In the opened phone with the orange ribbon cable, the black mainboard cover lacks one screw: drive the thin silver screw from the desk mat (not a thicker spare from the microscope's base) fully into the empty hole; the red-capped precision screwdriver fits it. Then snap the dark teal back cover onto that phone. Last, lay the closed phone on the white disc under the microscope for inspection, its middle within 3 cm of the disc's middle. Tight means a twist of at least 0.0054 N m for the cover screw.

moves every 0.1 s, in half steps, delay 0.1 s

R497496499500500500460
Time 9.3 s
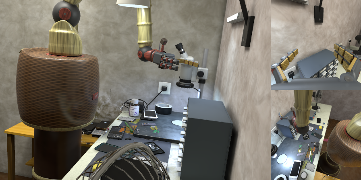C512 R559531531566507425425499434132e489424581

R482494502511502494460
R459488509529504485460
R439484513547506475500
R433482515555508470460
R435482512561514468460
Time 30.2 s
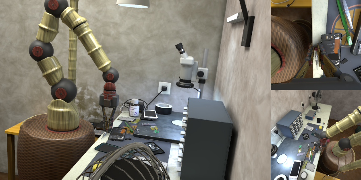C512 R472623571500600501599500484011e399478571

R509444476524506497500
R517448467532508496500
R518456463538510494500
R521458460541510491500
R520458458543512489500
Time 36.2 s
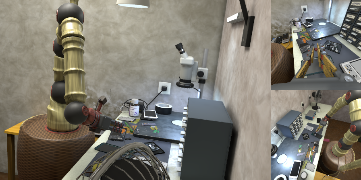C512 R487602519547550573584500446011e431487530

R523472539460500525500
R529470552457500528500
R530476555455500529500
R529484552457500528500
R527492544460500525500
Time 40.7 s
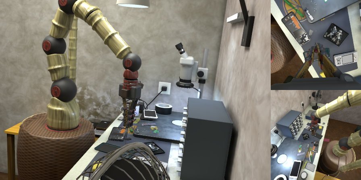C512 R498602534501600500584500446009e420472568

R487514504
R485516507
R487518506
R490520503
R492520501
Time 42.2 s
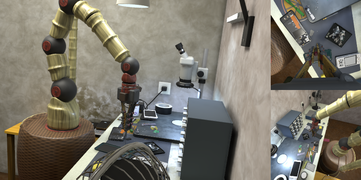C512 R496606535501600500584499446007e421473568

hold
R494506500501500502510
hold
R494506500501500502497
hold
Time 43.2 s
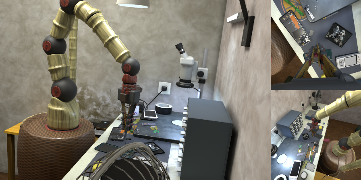C512 R497607535500600500584500446009e422473568

hold
R506498498501500508500
R512498498504500518500
R520500496505500528500
R523502495506500532500
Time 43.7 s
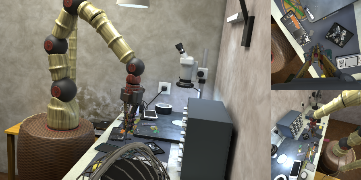C512 R499607535490599502583509446008e430474564

R524502497506500532500
R520502498505500530500
R510500499504500518500
hold
R497498499
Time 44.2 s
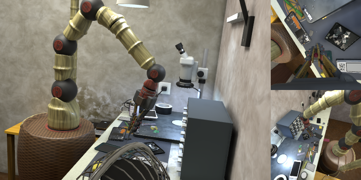C512 R504608534470595505580528446008e447478559

hold
hold
R500498500
R498498501500500500510
R498498501500500500503
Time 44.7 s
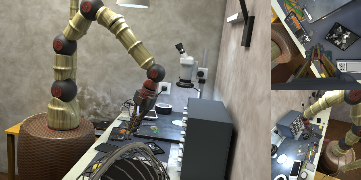C512 R504608534470595505580528446008e447478559

hold
hold
hold
hold
hold
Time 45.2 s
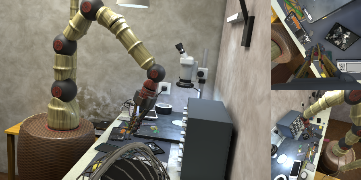C512 R504608534470595505580528446012e447478559

hold
hold
hold
R497496499
R497496497
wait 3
R498498501500500500488
R499498503
hold
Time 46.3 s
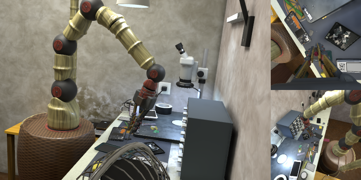C512 R503608534470595505580528446012e447478559

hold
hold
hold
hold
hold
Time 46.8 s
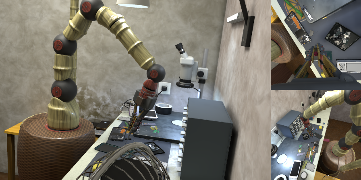C512 R503608534470595505580528446008e447478559

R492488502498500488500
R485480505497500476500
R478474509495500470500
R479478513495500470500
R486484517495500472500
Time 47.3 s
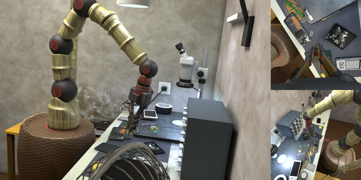C512 R501605535485599503583514446009e431474564

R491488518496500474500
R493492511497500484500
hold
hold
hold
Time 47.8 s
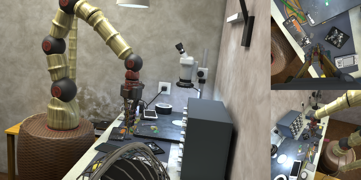C512 R499603538500600500584500446010e421473568

hold
hold
R501496504
R504498507
R510498512
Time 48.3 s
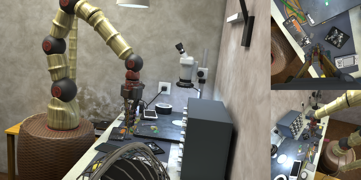C512 R500603539499600500584500445008e421473568

R511498513501500497500
R507496510
hold
hold
hold
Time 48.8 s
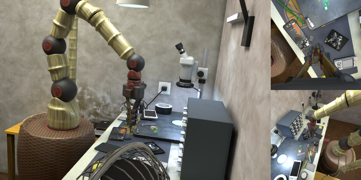C512 R501603541500600500584500445008e422473568

R514498517
R527500531
R529502531
R517506520
R504508507
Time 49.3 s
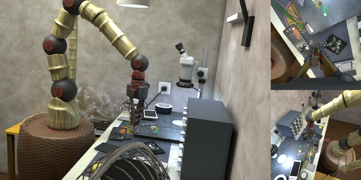C512 R507604546500600500584500446008e426473568

R498510501
R497506499500500500500
hold
hold
hold
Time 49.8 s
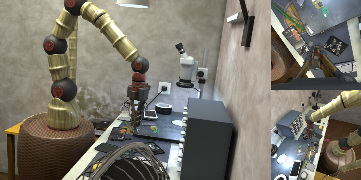C512 R507606547500600500584500446008e427473568

hold
hold
hold
hold
hold
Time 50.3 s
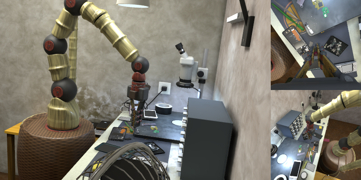C512 R507606547500600500584500446008e427473568

hold
R497484499
R491474497
R470474491
R445486484
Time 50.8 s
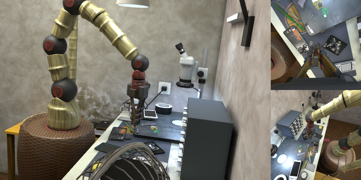C512 R505603546500600500584500446008e423473568

R429496481
R428500479
R451500486
hold
hold
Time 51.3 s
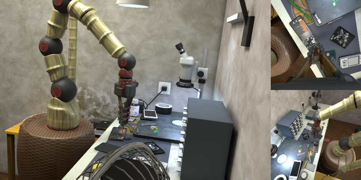C512 R492603542500600500584500445008e413472571

hold
hold
hold
hold
R497498499500492500500
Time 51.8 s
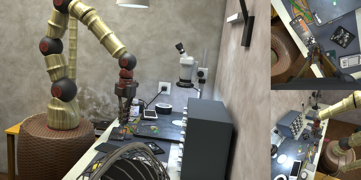C512 R492603542500600500584500446008e413472571

R497498499500456500500
R497498499500416500500
R497496499502392499500
R499496498502388499500
R499496498502388499500
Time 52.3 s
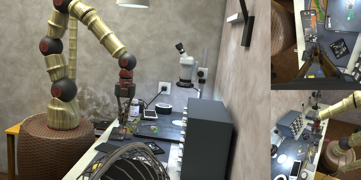C512 R492603542500600500600500509008e413472571

R498498501500386500500
R498498501500386500500
R497498499499386498500
R497498499502388499500
R497498499502386499500
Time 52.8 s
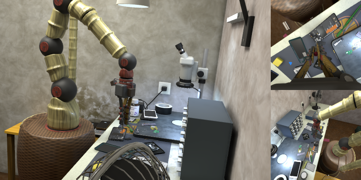C512 R492603542500600500548500588008e413472571

R497496499500386500500
R497496499499394498500
R498496501500430500500
R498498501500470500500
R499498498
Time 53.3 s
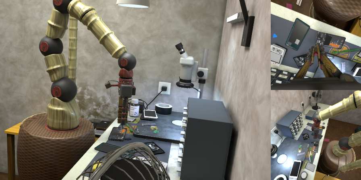C512 R492603542500600500480500598008e413472571

hold
hold
hold
hold
hold
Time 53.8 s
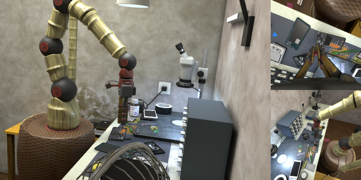C512 R492603542500600500480500598008e413472571

hold
R498498501500456500500
R498498501500412500500
R497498499502388499500
R497496499502388499500
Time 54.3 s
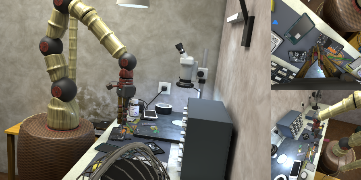C512 R492603542500600500437500578008e413472571

R497496499500386500500
R497496499499386498500
R497498499500386500500
R497498499502386499500
R500498500500386500500
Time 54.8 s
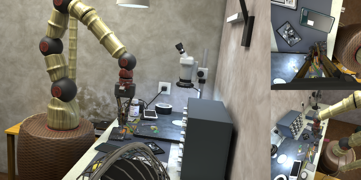C512 R492603542500600500400500491008e413472571

R500496500501386497500
R497496499500386500500
R496496499500394500500
R497498499500430500500
hold
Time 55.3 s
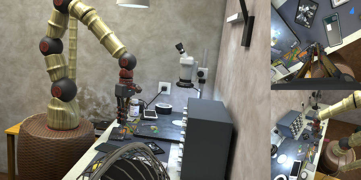C512 R492603542500600500443500418008e413472571

hold
R497498499500500500500
hold
hold
R498496501
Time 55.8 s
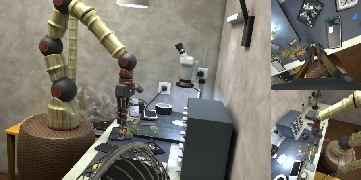C512 R492603542500600500445500416008e413472571

hold
R499500503
R499504504
R499504504
hold
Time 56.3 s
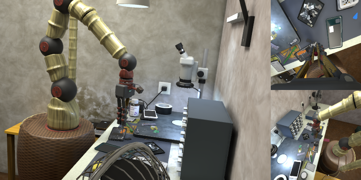C512 R492604543500600500445500416008e414472571

R498498501
hold
hold
hold
hold
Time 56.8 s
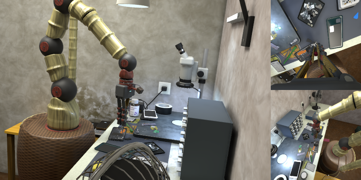C512 R492604543500600500445500416008e414472571

hold
hold
hold
hold
hold
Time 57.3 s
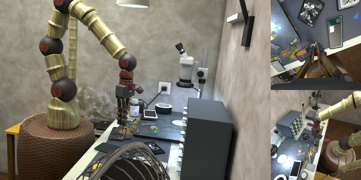C512 R492604543500600500445500416008e414472571

hold
hold
hold
hold
hold
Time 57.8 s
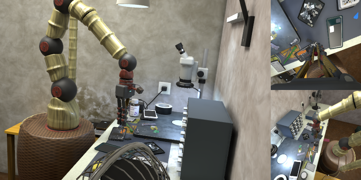C512 R492604543500600500445500416008e414472571

hold
R499498498
hold
R497500499
hold
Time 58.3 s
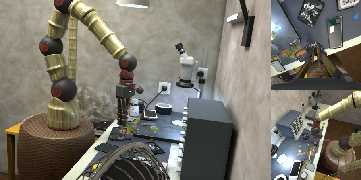C512 R492604543500600500445500416008e414472571

R497500499
hold
R500500500
R498500501
hold
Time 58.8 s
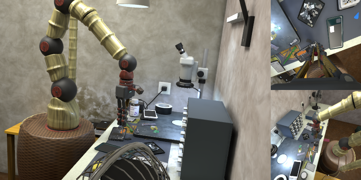C512 R492605543500600500445500416008e414472571

R497498499
R497500499
hold
R497498499
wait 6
R497500499500506500500
R500500500500546500500
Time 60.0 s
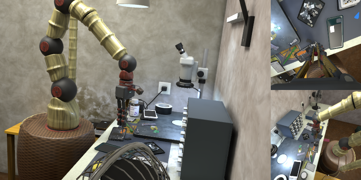C512 R492605543500600500444500417008e414472571

R500500500500588500500
R500498500500614500500
R500498500500620500500
R499500498500622500500
R499500498500622500500
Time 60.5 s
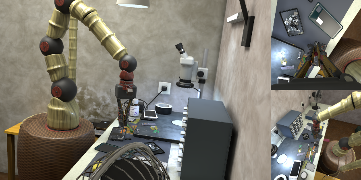C512 R493605543500600500400500492008e415472571

R499498498500622500500
R499498498498622501500
R499500498500620500500
R497500499500620500500
R497498499500620500500
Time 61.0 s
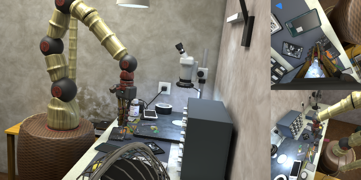C512 R493605543500600500443500582008e415472570

R497498499500622500500
R497500497500622500500
R497500497500622500500
R497498499500620500500
R497498499500620500500
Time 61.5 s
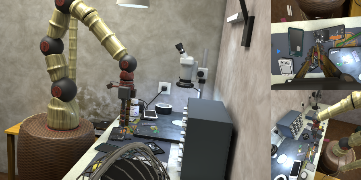C512 R493605543500600500542500591008e415472570

R496498499500620500500
R496498499500622500500
R496500499500622500500
R496498499500620500500
R496498499500620500500
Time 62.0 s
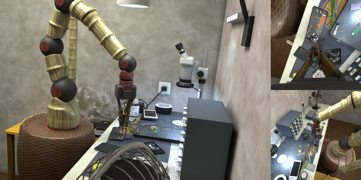C512 R492605543500600500600500509008e415472571

R496498501500620500500
R498498501500622500500
R498498501500622500500
R498498501500620500500
R498498501500620500500
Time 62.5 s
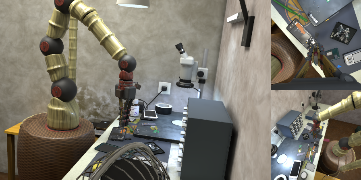C512 R492605543500600500558500419008e415472571

R498498501500620500500
R498498501500614500500
R498498501500576500500
hold
hold
